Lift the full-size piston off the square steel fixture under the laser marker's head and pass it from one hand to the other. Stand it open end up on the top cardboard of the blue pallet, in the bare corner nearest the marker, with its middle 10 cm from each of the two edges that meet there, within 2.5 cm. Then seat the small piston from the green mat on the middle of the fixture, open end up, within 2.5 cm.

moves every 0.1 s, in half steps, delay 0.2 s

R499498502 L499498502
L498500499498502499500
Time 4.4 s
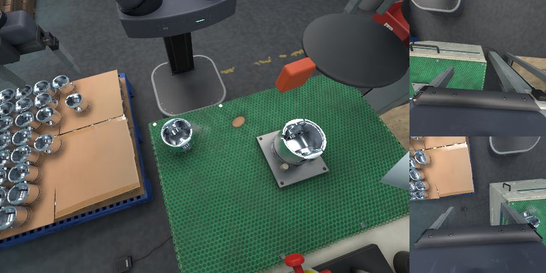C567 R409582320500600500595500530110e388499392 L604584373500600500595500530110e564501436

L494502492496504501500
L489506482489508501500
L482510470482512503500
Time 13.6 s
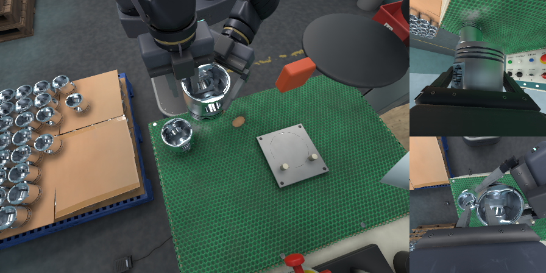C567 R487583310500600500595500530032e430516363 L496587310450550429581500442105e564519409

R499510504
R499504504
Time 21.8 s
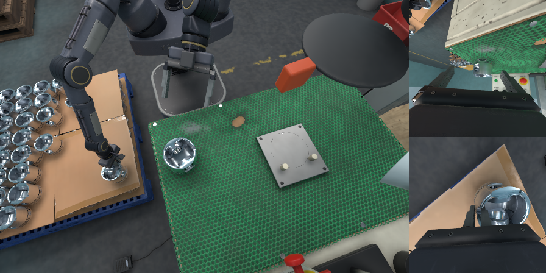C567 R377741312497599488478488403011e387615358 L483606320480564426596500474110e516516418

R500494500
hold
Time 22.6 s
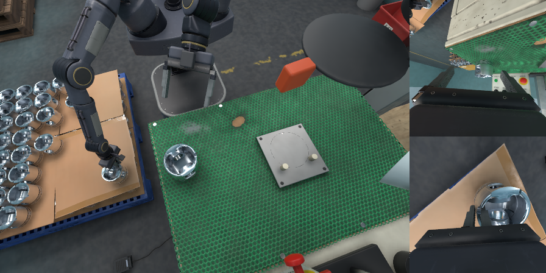C567 R377743311497599488479488403011e388618359 L483607320480564426596500474110e516516418

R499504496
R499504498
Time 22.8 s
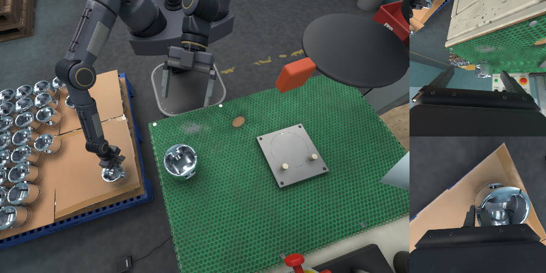C567 R377744311498599488479488403011e388620359 L483607320480564426596500474110e516516418

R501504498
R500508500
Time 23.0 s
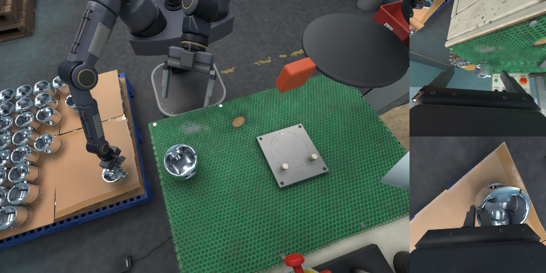C567 R377745310497599488478488403011e388621360 L483607320480564426596500474110e516516418

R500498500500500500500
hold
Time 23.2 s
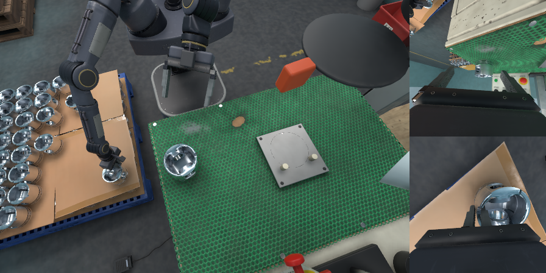C567 R377745310497599488479488403011e389622360 L484607321480564426596500474110e516516418

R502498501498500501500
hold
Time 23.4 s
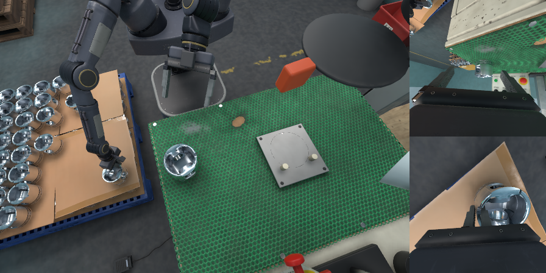C567 R376745310498599488479488403011e389622360 L483607320480564426596500474110e516516418

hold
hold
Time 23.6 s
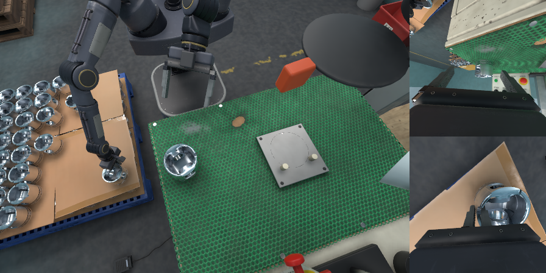C567 R376745310497599488478488403011e389622360 L483607320480564426596500474110e516516418

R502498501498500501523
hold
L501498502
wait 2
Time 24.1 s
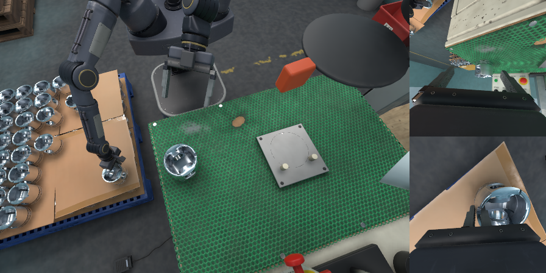C567 R376745310497599488478488403011e389622360 L483607320480564426596500474110e516516418

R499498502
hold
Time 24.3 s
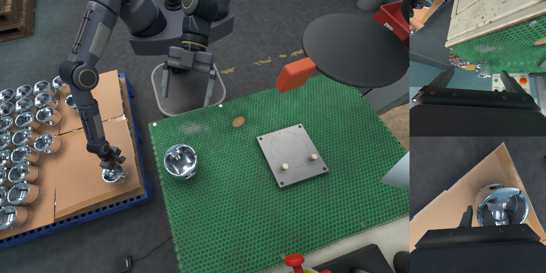C567 R377745310497599487479487403034e389622360 L484607320480564426596500474110e516516418

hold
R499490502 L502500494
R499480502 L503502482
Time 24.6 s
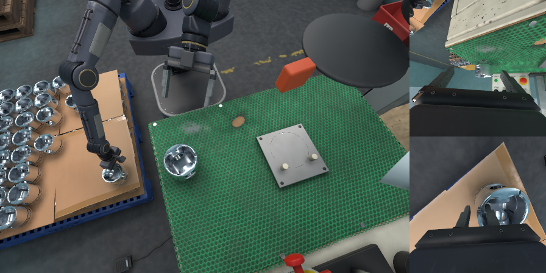C567 R377745310497599487479487403034e389622360 L483607320480564426596500474110e516516418

R500464500 L504504466
R501448502 L503508449
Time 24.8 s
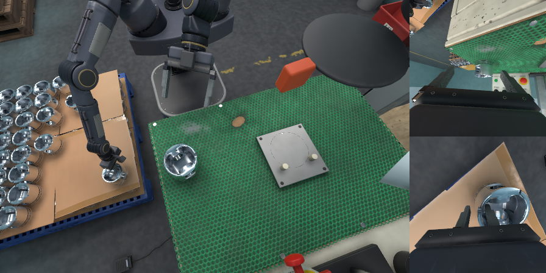C567 R376744310497599487479487403034e388619359 L484607319480564426596500474110e515517417

R502428501 L504510432
R502414501 L506512423
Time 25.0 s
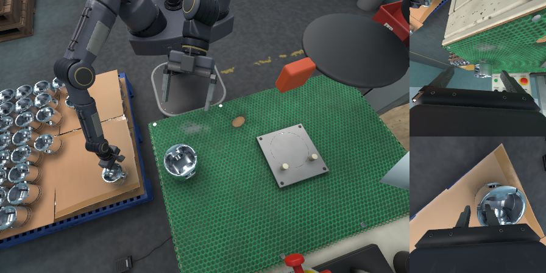C567 R376740310497599487479486403034e387613357 L484608315480564426596500474110e513519413

R500404500 L505514422
R500396500 L501518421
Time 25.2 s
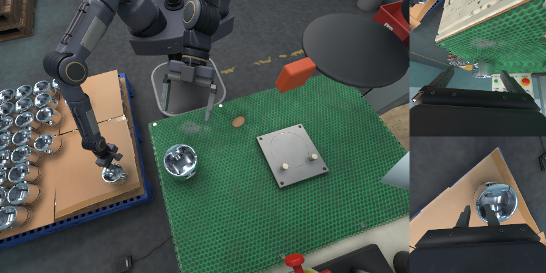C567 R377732310497599487479486403034e386602355 L484609306480564426596500474110e510523408

R499404502 L496522422
R501422502 L492524429
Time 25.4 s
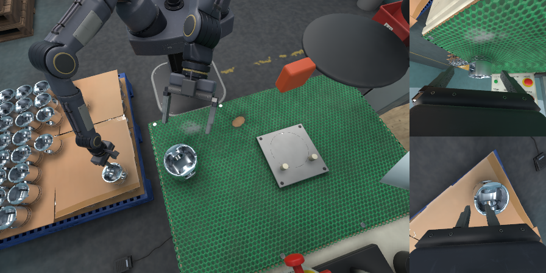C567 R377721310497599487478486403034e386590354 L484611297480564426596500474110e506529402

R501444502 L489524438
R502464501 L488522448
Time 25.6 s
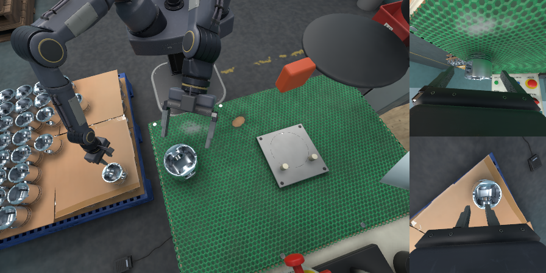C567 R376711310497599487479486403034e386582354 L484614289480564426596500473110e502535397

L491516462
R500494500 L492508472
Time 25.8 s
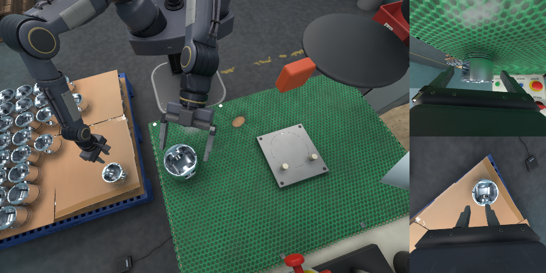C567 R377706310497599487479486403034e386578355 L482617282480564426596500473110e499542393

L495502482
L498502491
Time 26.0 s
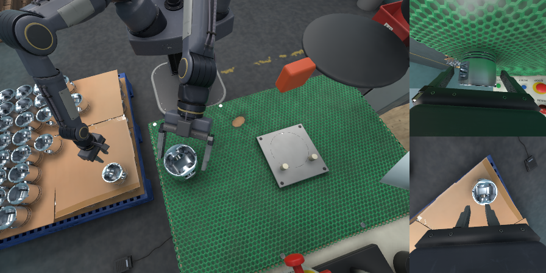C567 R377705310497599487479487403034e386578355 L481619278480564426596500474110e497545391

hold
hold
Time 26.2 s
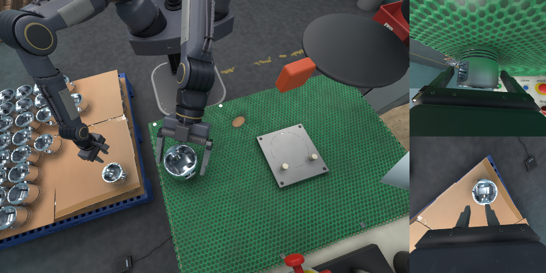C567 R377705310497599487479487403034e386578355 L481619276480564426596500474110e496547390

L499498502500500500460
L499498502500500500460
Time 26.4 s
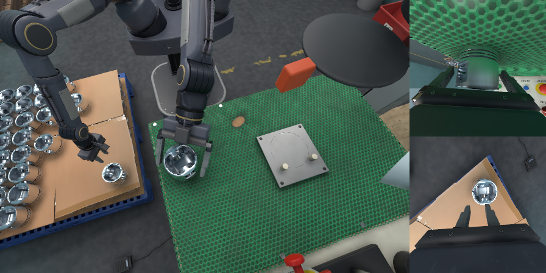C567 R377705310497599487479487403034e386578355 L481619276480564426596500474110e496547390

L501498502500500500460
hold
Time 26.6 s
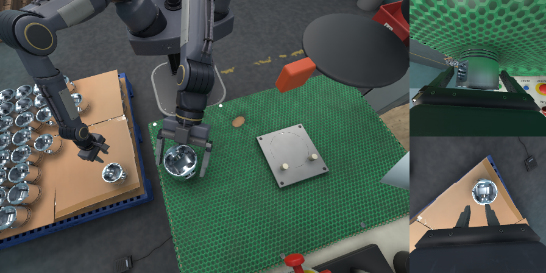C567 R377705310497599487479487403034e386578355 L481619276480564426596500474110e496547390

L501498502500500500460
L501498502500500500460
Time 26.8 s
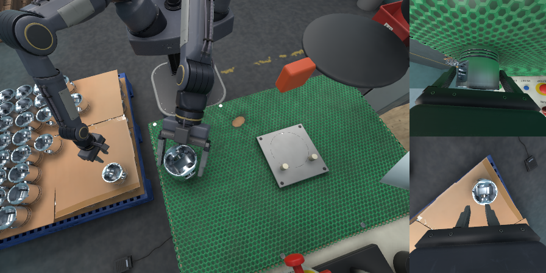C567 R377705310497599487479487403034e386578355 L481619276480564426596500474086e496547390

L501496502500500500490
L501490502500500500490
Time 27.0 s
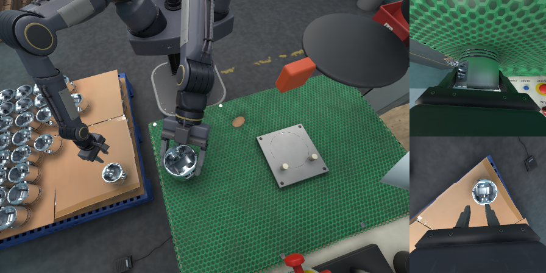C567 R377705310497599487479487403034e386578355 L481619276480564426596500474085e496547390

L503480503498500499490
L510464503
L524456505e505482510
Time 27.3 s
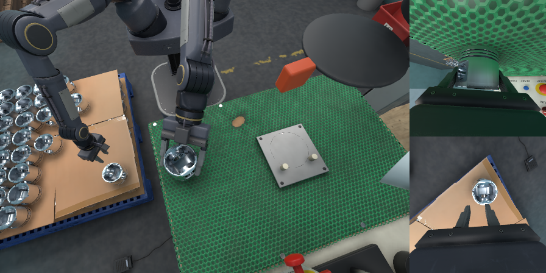C567 R377705310497599487479487403034e386578355 L481619276480565426596500474085e496547390

L545454509499500502500e521476506
L565460513e544470507
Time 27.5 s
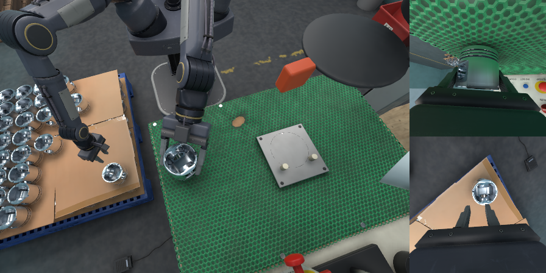C567 R377705310497599487479487403034e386578355 L481616276480564426596499474085e496546391

L588470514
L599480517
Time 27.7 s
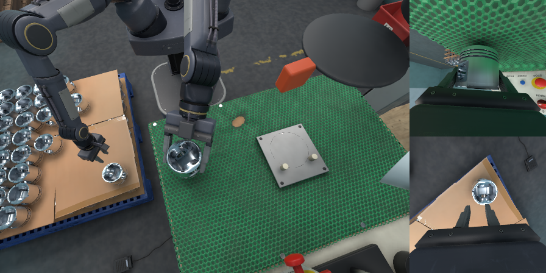C567 R377705310497599487479487403034e386578355 L487611277480564426596500474085e501541393

L606484517
L604486516
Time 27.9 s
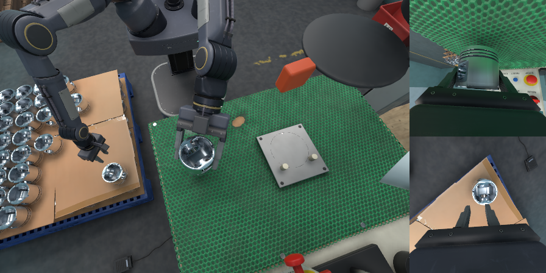C567 R377705310497599487479487403034e386578355 L497609278480564426596500474085e509538394

L606488517
L605492519e563496506
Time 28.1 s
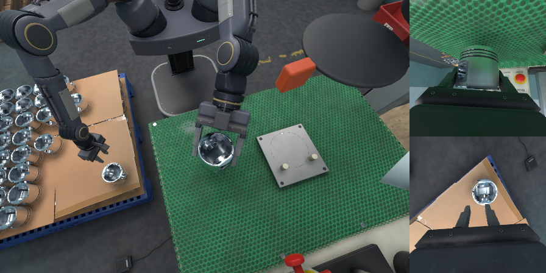C567 R377705310497599487479487403034e386578355 L508607280480564426596500474085e518536395

L605494519
L603496518
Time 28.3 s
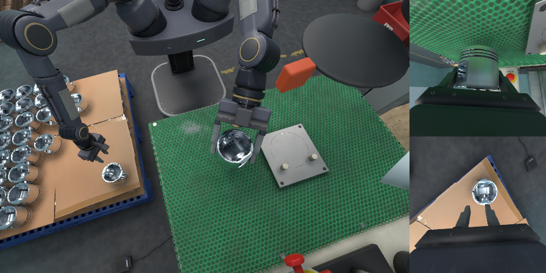C567 R377705310497599487479487403034e386578355 L519607281480564426596500474085e525535396

L606498517
L606498517
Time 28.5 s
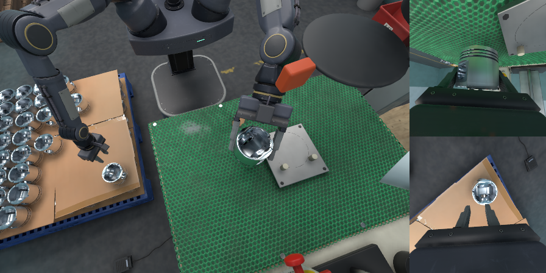C567 R377705310497599487479487403034e386578355 L530607283480564426596500474085e531535397

L592504515
L575510514
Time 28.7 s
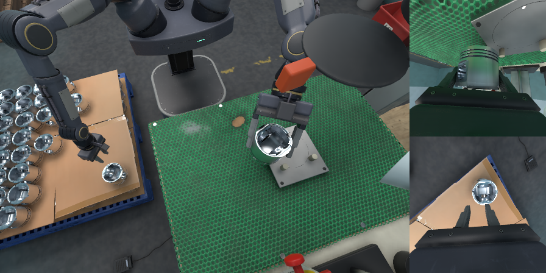C567 R377705310497599487479487403034e386578355 L542607285480564426596500474085e538536398

L551516511
L533520508
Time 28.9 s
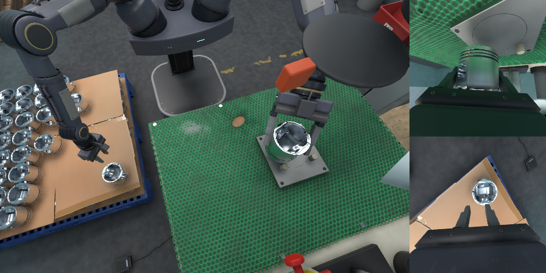C567 R377705310497599487479487403034e386578355 L551608286480564426596500473085e543538398

L515516505
L503510503
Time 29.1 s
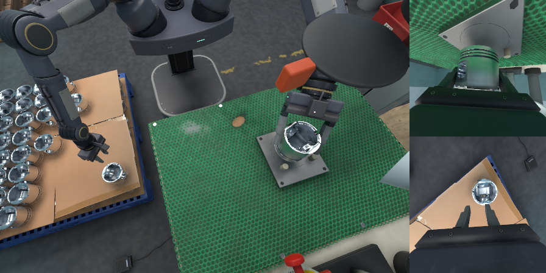C567 R377705310497599487479487403034e386578355 L555610287480564426596500474085e545539398

hold
hold
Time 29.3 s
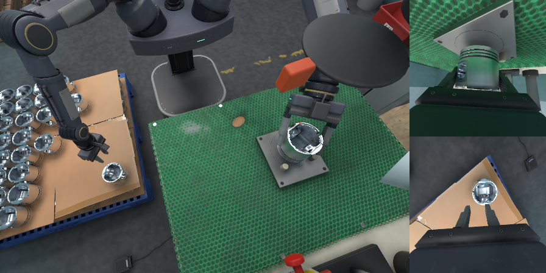C567 R377705310497599487479487403034e386578355 L557612287480564426596500474085e546541398

L501496502
hold
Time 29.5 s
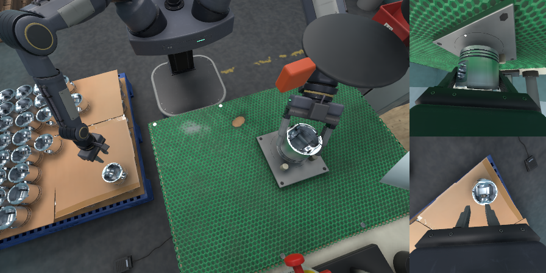C567 R377705310497599487479487403034e386578355 L557613287480564426596500474085e546541398

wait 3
R502496501
hold
hold
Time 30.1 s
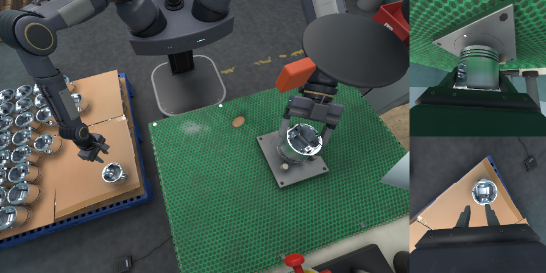C567 R377705310497599487479487403034e386578355 L557613287480564426596500474085e546541398

hold
L499498502
L499502502
L499506504
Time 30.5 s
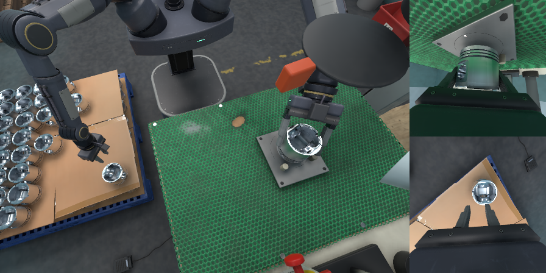C567 R377705310497599487479487403034e386578355 L557613287480564426596500474085e546541398

L501508504
L499508502
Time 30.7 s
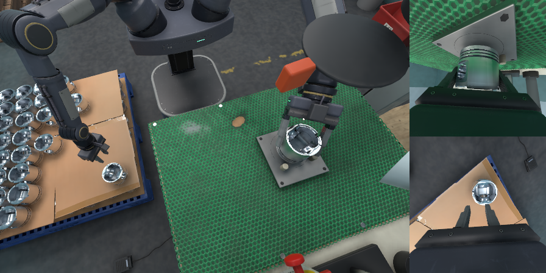C567 R377705310497599487479487403034e386578355 L557614287480564426596500474085e546541397

L499506502e494508492
L501506502
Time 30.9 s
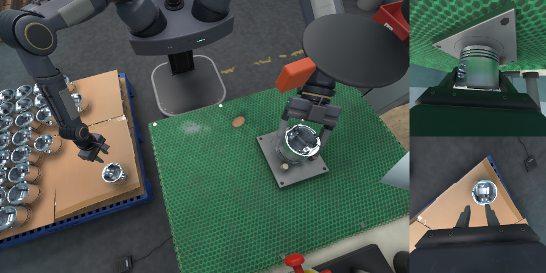C567 R377705310497599487479487403034e386578355 L557615287480564426596500474085e547542397

L501508504
L501496504
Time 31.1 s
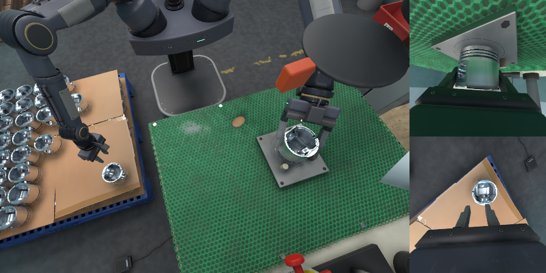C567 R377705310497599487479487403034e386578355 L557616287480564426596500474085e546542396

hold
hold
